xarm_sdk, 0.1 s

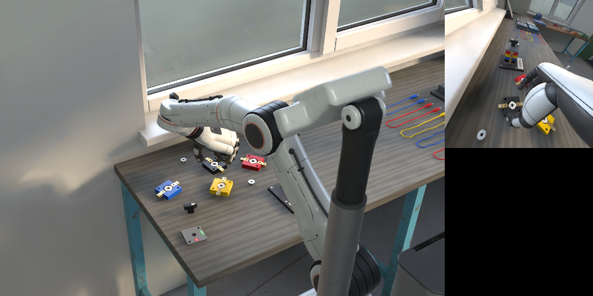R 740 -69 55, 30 -13 -95, -32 -95 3, 53, tips 22 14 177, 21 116 178, 9 61 105, -14 57 94, -30 55 84. Base. Camera -514 642 1128, 70 -41 -59, -50 -86 0
arm.set_servo_cartesian([739.5, -69.0, 54.8, 178.5, -18.9, -18.0])
arm.set_gripper_position(331)
arm.move_thumb(21.5, 14.2, 176.6)
arm.move_index(21.4, 115.6, 177.9)
arm.move_middle(9.1, 61.4, 104.9)
arm.move_ring(-14.4, 57.2, 93.8)
arm.move_little(-30.1, 55.0, 84.2)
base.move(0.0, 0.0, 0.0)

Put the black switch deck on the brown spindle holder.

arm.set_servo_cartesian([735.7, -68.5, 56.2, 178.7, -16.9, -11.6])
arm.set_gripper_position(308)
arm.move_thumb(21.5, 16.7, 176.6)
arm.move_index(21.4, 108.8, 177.9)
arm.move_middle(9.1, 61.4, 104.0)
arm.move_ring(-14.4, 57.2, 92.3)
arm.move_little(-29.8, 55.5, 83.2)
base.move(0.0, 0.1, 0.0)
